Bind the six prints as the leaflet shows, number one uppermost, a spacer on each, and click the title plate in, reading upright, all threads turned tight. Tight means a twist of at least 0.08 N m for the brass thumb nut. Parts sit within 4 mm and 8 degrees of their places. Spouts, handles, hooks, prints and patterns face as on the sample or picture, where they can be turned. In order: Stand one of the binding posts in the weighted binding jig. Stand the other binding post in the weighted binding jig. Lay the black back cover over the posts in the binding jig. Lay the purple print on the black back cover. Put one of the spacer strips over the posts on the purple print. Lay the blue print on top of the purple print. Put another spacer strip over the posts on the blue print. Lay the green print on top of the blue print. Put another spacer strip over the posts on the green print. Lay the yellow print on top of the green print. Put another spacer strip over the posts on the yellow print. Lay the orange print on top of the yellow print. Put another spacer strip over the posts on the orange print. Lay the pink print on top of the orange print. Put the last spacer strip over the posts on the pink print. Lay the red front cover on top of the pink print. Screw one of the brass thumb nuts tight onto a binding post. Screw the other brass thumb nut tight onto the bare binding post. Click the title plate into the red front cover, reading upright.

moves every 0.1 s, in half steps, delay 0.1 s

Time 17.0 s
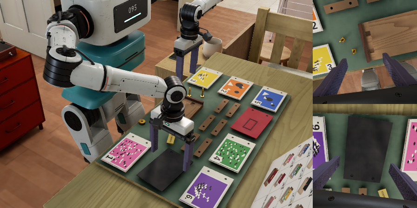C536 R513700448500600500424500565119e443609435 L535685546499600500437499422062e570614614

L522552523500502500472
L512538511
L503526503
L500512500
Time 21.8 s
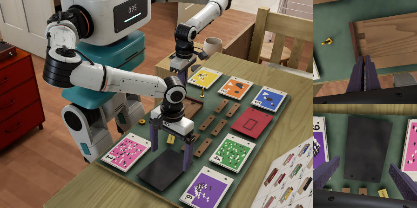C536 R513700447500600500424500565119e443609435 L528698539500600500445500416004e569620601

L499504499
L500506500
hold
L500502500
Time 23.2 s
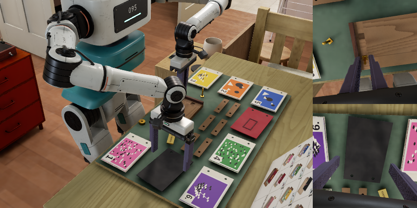C536 R513700447500600500424500565119e443609435 L529696539500600500446500416023e569619602

L539472519500474500500
L568482532500456500500
L584492538500446500500
L581498538500446500500
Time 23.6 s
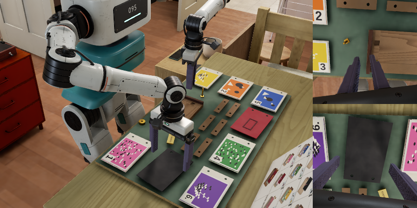C536 R513700447500600500424500565119e443609435 L542691545500600499473499404023e570617615

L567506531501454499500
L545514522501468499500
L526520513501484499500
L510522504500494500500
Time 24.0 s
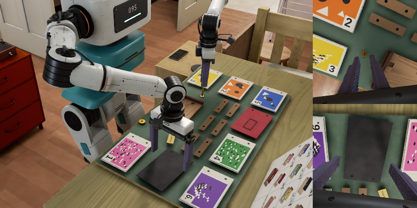C536 R513700447500600500424500565119e443609435 L553694550500600500498500400023e569618623

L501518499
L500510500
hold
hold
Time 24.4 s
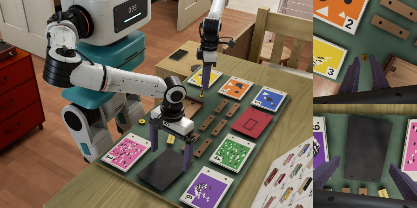C536 R513700447500600500424500565119e443609435 L553696550500600500499500400023e569619623

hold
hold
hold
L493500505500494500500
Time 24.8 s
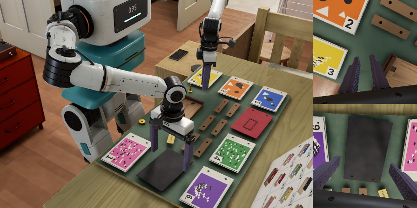C536 R513700447500600500424500565119e443609435 L553696550500600500499500400023e569619623

L486502509500486500500e499496501
L484510512500482500500e499496504
L484516512500482500500e499502507
L489520509500488500500e499510504
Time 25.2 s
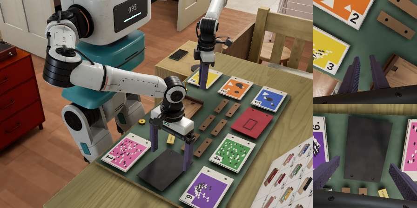C536 R513700447500600500424500565119e443609435 L550698553500600500511500401023e569619624

L496522504
L500518500
L501510499500500500476
hold
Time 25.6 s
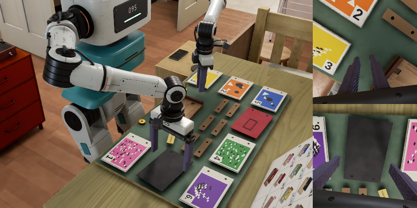C536 R513700447500600500424500565119e443609435 L550702553500600500513500401023e569621624

L500502500
hold
L500498500
L500484500
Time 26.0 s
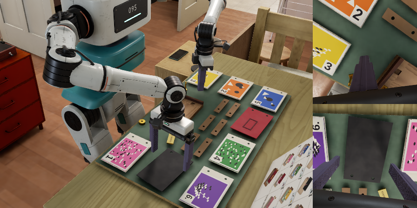C536 R513700447500600500424500565119e443609435 L550702553500600500513500401000e569621624

L498470496500502500500
L492458479500518500500
L485456460500538500500
L477470436500558500500
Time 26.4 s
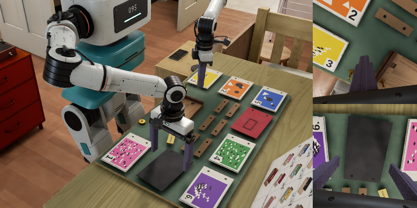C536 R513700447500600500424500565119e443609435 L548695550500600500503500400000e569618623

L472486421500572500500
L471498425500568500500
L475506438500556500500
L487514461500536500500
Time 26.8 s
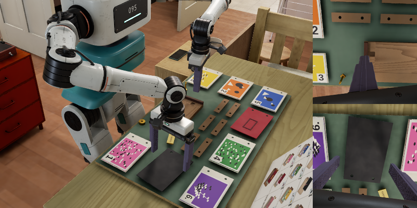C536 R513700447500600500424500565119e443609435 L542693533500600500451500413000e569617602

L495518482500516500500
L498512496
L500504500497502500500
hold
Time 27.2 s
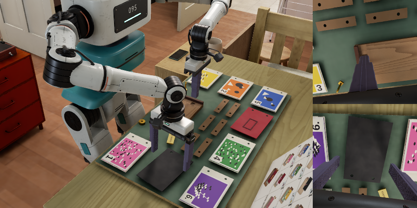C536 R513700447500600500424500565119e443609435 L541695530500600500445500417000e569619600

L500500500500500500500
hold
L500498500
L499488501
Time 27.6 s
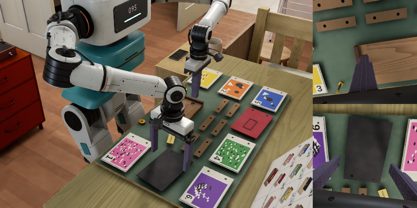C536 R513700447500600500424500565119e443609435 L541695530500600500445500417000e569619600

L497480506500504500524
L496482526500520500500
L493488550500540500500
L487494577500560500500e504490568
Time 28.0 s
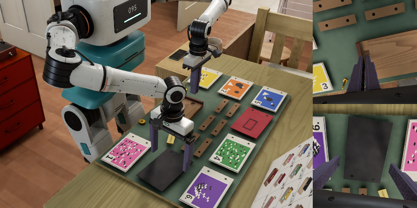C536 R513700447500600500424500565119e443609435 L540691536500600500432500426024e570617605

L484498593500572500500e502488585
L481500593500574500500
L483502584501566501500
L488510562503550500500
